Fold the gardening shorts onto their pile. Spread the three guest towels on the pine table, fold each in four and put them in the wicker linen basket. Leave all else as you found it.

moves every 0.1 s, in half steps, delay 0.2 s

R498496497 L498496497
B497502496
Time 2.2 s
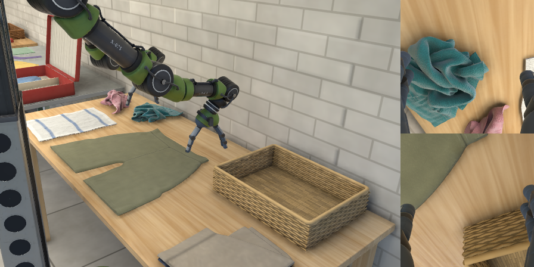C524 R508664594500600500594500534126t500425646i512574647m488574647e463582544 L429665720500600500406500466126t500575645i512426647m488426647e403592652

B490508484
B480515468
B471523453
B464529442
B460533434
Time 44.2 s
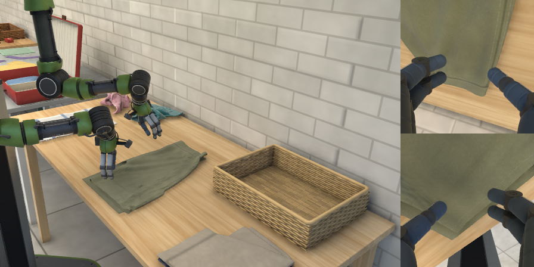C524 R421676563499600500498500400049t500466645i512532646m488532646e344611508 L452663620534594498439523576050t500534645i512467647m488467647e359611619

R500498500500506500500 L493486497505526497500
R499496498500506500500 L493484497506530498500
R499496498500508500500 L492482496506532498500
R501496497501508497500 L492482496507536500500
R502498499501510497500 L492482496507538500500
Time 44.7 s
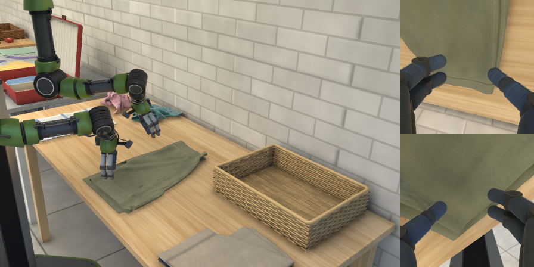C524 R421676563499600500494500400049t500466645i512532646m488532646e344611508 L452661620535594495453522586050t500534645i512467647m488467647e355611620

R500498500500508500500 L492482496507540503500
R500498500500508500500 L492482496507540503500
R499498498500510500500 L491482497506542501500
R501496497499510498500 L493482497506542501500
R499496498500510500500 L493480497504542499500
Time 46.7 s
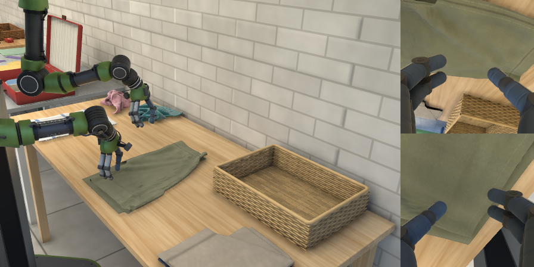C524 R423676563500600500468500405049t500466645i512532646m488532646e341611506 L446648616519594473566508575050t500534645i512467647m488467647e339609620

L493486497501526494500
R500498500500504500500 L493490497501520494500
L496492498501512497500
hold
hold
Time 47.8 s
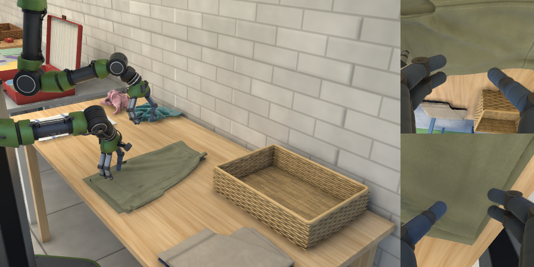C524 R424676563500600500463500407051t500465645i512533646m488533646e341611506 L445646615517594470580504559051t500535645i512466647m488467647e337609619

R567496511500520500500t500498500 L488520493511500505500t500502500
R580496512500522500500 L487528492513500508500
R586498515500526500500 L486534490514498507500
R588498514500526500500 L486540490514498507500
R584496515502526499500 L485544491514498507500
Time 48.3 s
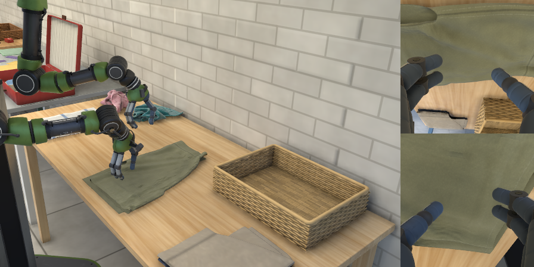C524 R436676564500600500452500412059t500461645i512538646m488538646e349611510 L444650614514596476580503560059t500539645i512462647m488463647e336609620

R578496513501526497500 L487546492515498509500
R571496513500524500500 L487548492515498509500
R566496514500522500500 L487550492514498507500
R561496513500520500500 L488554493512498507500
R555498512500520500500 L488556493512498507500
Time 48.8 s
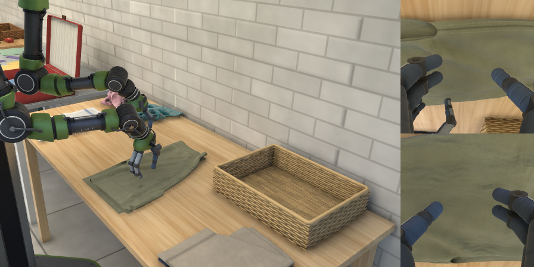C524 R455676568500600500435500424059t500461645i512538646m488538646e366609518 L441662613508599488579501561059t500539645i512462647m488462647e338609623

R550500510500518500500 L490558492512498507500
R543506510502516499500 L491560494511500505500
R537516509501514497500 L492562496509500506500
R529528507499514498500 L492562496508500504500
R522538507499512498500 L492558496506500506500
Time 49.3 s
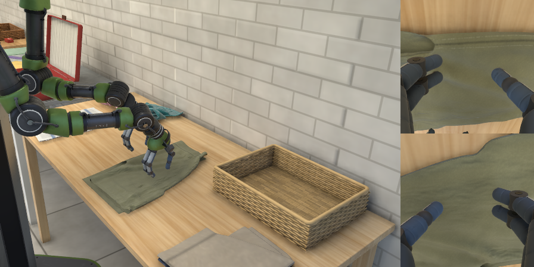C524 R466678570500600501426500433060t500461645i512538646m488538646e376606522 L439675612503600496578500562059t500539645i512462647m488462647e340609624

R515540505 L493550497505500504500
R511534505500506500500 L496538498
R504520502 L496522498
hold
hold
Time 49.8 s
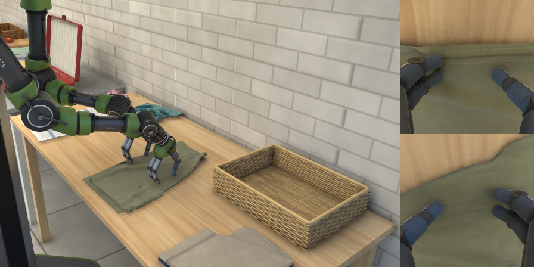C524 R470685572500600500422500437060t500461645i512538646m488538646e381603525 L438685611500600500578500562059t500539645i512462647m488462647e343610624

L497498499
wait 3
R499498498
R499500498 L499500498
R499504498 L499502498
R497506499 L499506498
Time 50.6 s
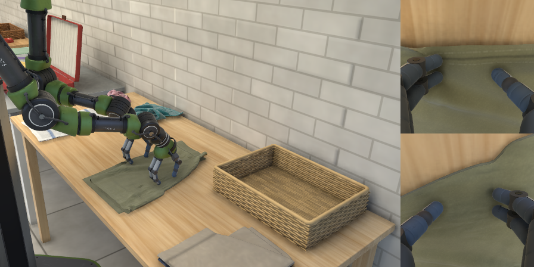C524 R470686572500600500422500438060t500461645i512538646m488538646e381603526 L438686611500600500578500562059t500539645i512462647m488462647e343610624

R497508499 L497506499
R497506499 L497506499
R499506498 L497506499
R497504499 L500506500
R497506499 L500506500
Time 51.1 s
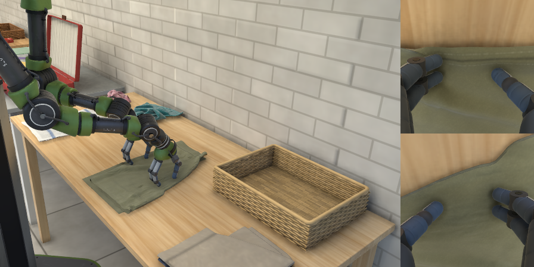C524 R470688572500600500422500438060t500461645i512538646m488538646e382603526 L438688611500600500578500562059t500539645i512462647m488462647e343610624

hold
R499504498i500500501m500500501 L497502499
Rt500499500
Lt500501500i500499501
R497504499
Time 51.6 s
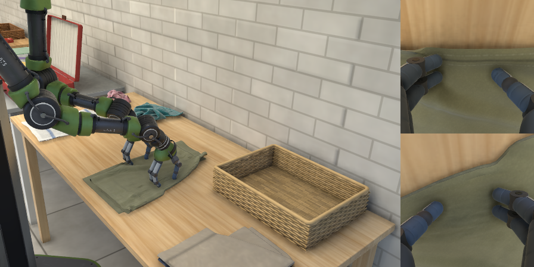C524 R470688572500600500422500438060t500461645i512538646m488538646e383602526 L438688611500600499578500562059t500539645i512462646m488462647e344610623

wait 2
Rt500505500i500495500m500495500 L499504498t500495500i500505500m500505500
hold
Lt500495500m500505500
R497502499t500505500i500495500m500495500 Lt500495500i500505500m500505500
Rt500505500i500495500m500495500 L498502501t500495500m500505500
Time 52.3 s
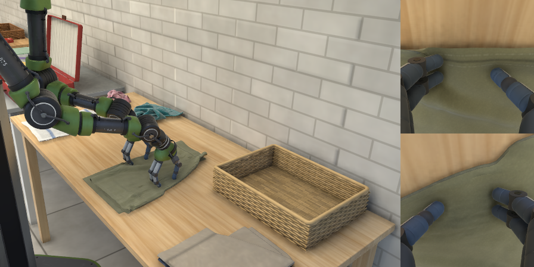C524 R470688572500600500422500438055t500464645i512537647m488537647e383602526 L438688611500600499578501562055t500536645i512464646m488464647e344610623

Rt500505500i500495500m500495500 Lt500495500i500505501m500505500
Rt500505500i500495500m500495500 L498504501t500495500m500505500
Rt500505500i500495500m500495500 Lt500495500i500504501m500505500
R497504499t500505500i500495500m500495500 Lt500495500i500505500m500506500
Rt500505500i500495500m500495500 Lt500495500i500505500
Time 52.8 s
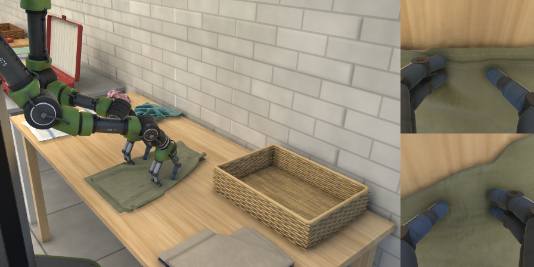C524 R470688572500600500422500438047t500469645i512533647m488533647e383603526 L438688611500600499578500562046t500531646i512467647m488469647e344610623

Rt500505500i500495500m500495500 Lt500495500i500505500m500506500
Rt500505500i500495500m500495500 Lt500495500i500505500m500506500
R497502499t500505500i500495500m500495500 Lt500494500i500505500m500506500
Rt500505500i500495500m500495500 Li500505500m500506499
R496504498t500506500i500495500m500495500 Lt500494499i500505500m500506499
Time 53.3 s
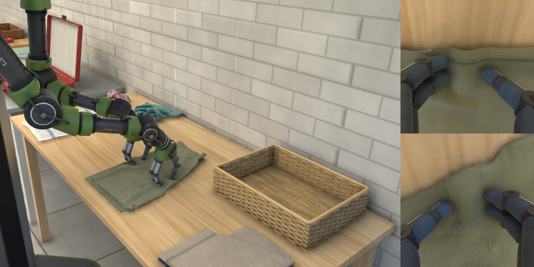C524 R470688572500600500422500438038t500474646i512529647m488529647e383602526 L438688611500600499578501562035t500525646i512471646m488474647e344610623

Rt500506500i500495500m500495500 Lt500494499m500506499
Rt500506500i500495500m500495500 L496502501t500494500i500504501m500505500
Rt500506500i500495500m500495500 Lt500495500i500504500m500505500
Rt500506500i500495500m500494500 L497504502t500495500i500504500m500505500
R497502499t500506500i500495500m500494500 Lt500494500i500505500m500505500
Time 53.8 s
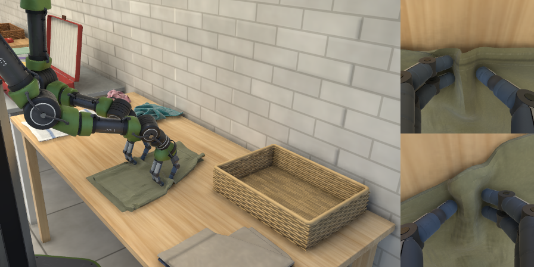C524 R470688572500600500422500438027t500480646i512524647m488524647e383603526 L438688611500600499578500562024t500518646i512475646m488479647e344610623

Rt500507500i500494500m500494500 Lt500494500m500505500
R496504498t500507499i500494500m500494500 Lt500494500m500506500
Rt500502499i500494500m500494500 Lt500493499i500505500
Rt500501499i500494499m500493499 Lt500498499m500507499
Ri500493499m500493499 Li500505500m500502499
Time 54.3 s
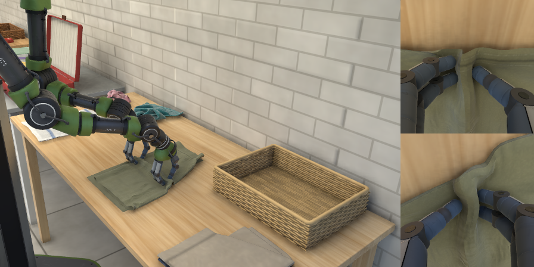C524 R470688572500600500422500438015t500486646i512519647m488518647e383603526 L438688611500600499578500562016t500514647i512479646m488482647e344610623

Rm500493499 Li500505500
Ri500494499m500493499 Li500505500
Ri500494499m500498499 L498504501t500492497i500504499m500506498
Ri500499499m500498499 Lt500482492i500511496m500514495
Rt500512495i500491497m500490496 Lt500474485i500519492m500521491
Rt500521490i500483493m500482493 Lt500475485i500519492m500522490
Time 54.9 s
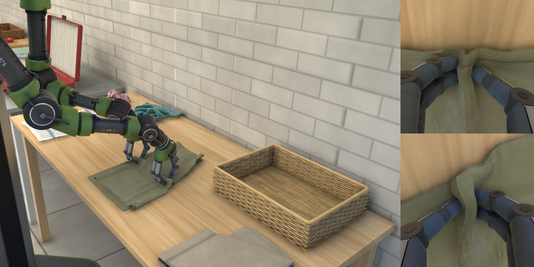C524 R470688571500600500422500438013t500485646i512515647m488514647e383603526 L438688611500600500578500562012t500512646i512482646m488484647e344610623

Rt500527485i500478490m500477490 Lt500479487
R498502501t500522487 L496504501m500519492
hold
hold
R498504501
hold
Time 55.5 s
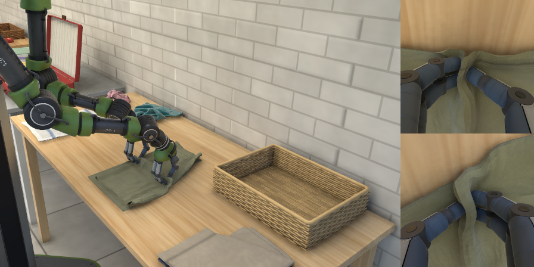C524 R470689571500600500422500438003t500491643i512511645m488511646e383603526 L438688611500600500578500562003t500506643i512485644m488487645e344610623

hold
hold
L498504501
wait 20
R497496499 L497496502
R497486499 L496488501
R497476499 L497478499
R497466499 L497468499
R497456499 L497456499503500501500
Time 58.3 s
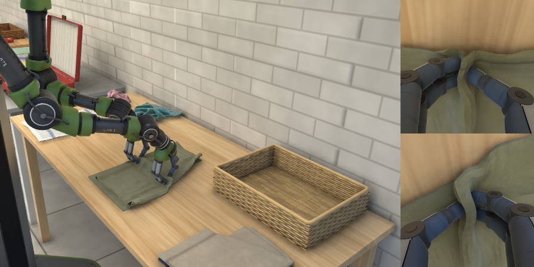C524 R470688572500600500422500438002t500491643i512511645m488511646e382603526 L438688611500600500578500562002t500506643i512486644m488487645e344610623

R497448499502500499500 L497450499
R499440498 L497442499
R499436498 L499436498
R499432498 L499432498
R497432499 L499432498
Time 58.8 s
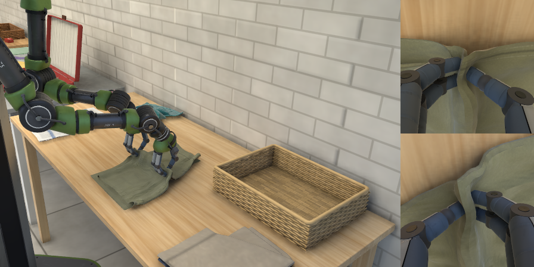C524 R470677572500600501422501438002t500492643i512511645m488511646e379604524 L438677611500600501578500562002t500506643i512486644m488487645e342610624

R500430500 L499432498
R500430500 L499432498500498500500
R500430500500498500500 L500432500
R502430499 L500430500
R502430499 L502430499501498502500
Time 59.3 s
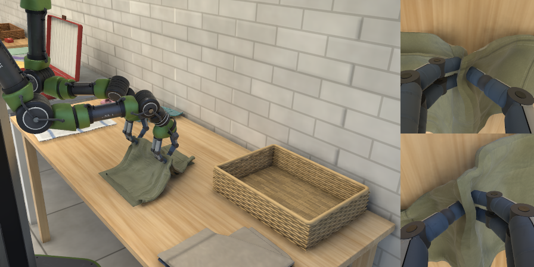C524 R470663572500600501422501437002t500492643i512511645m488511646e378605524 L438663611500600501578500563002t500506643i512486644m488487645e342610624

R503430501500498500500 L502430499
R503430501 L502430499501498502500
R504430499500496500500 L502430499
R504432499 L502432499500496500500
R504432502498496501500 L502434499501496502500
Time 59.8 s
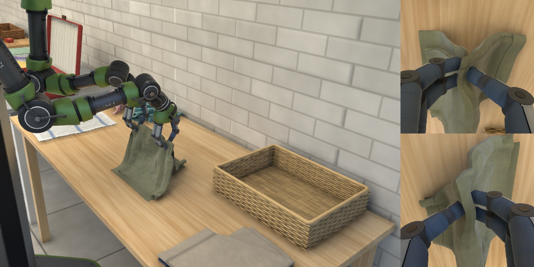C524 R471649572500600501423501436002t500492643i512511645m488510646e379604524 L439649611499600501577500564002t500506643i512486644m488487645e345610623

R505432504498496501500 L503434501501496502500
R507432507498494501500 L503434501501496502500
R510434508500494500500 L504434502500494500500
R512434511500494500500 L507434503500494500500
R516436513500494500500 L508434504500492500500
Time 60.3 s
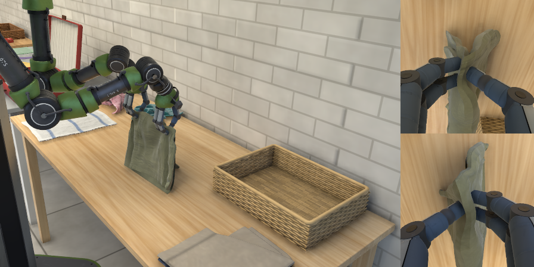C524 R473635573500600500425500433002t500492643i512511645m488510646e384602526 L440636611498600501575500566002t500506643i512486644m488487645e351611622

R517438515500494500500 L508436504500492500500
R520440516502492499500 L508440504499492498500
R519444514501492497500 L506446506499494498500
R516452513 L505452504500494500500
R513458513499494498500 L505460504500494500500
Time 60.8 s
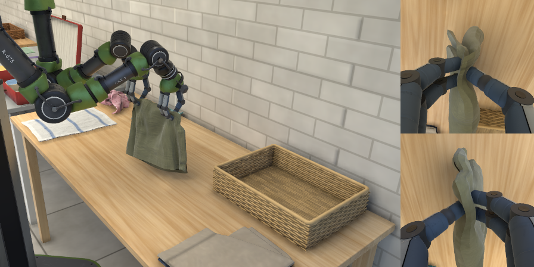C524 R476624576500600501428500430002t500492643i512511645m488511646e390599529 L442624612499600500572500570002t500506643i512486644m488487646e357611620

R511466510 L504466502
R510472508500496500500 L504472502502496499500t500480488
R505480504
R501488502 L500488500
hold
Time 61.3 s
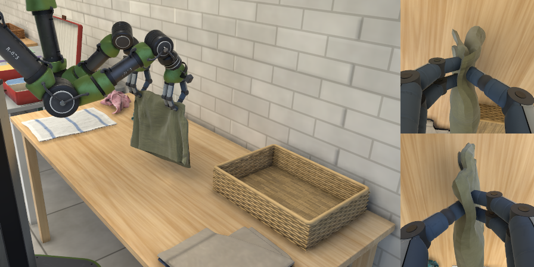C524 R480617579500600500431500428002t500492643i512511645m488511646e395595532 L444617613499600501569500572002t500506643i512486644m488487646e364611618

hold
hold
hold
hold
hold
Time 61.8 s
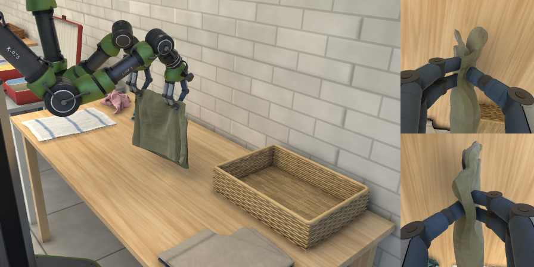C524 R480616579500600500431500428002t500492643i512511645m488511646e396595532 L444617614499600501569500572002t500506643i512486644m488487646e364611618

hold
L496496498499500498500
hold
hold
hold
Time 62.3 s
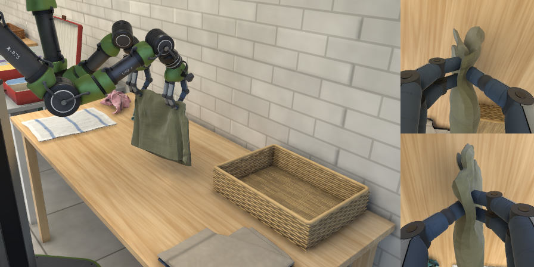C524 R480617579500600500431500428002t500492643i512511645m488511646e395595532 L444617613500600501569500572002t500506643i512486644m488487646e364611618

hold
hold
hold
hold
hold
